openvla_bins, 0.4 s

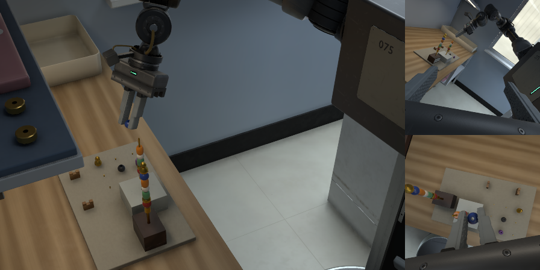R -155 -30 1196, -28 92 28, -79 -39 47, 17. L 326 145 821, -63 -40 67, 70 -66 27, 110. Camera 972, 0 -77 -64

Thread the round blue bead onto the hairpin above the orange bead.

147 137 119 128 142 140 32 128 128 128 128 128 128 255
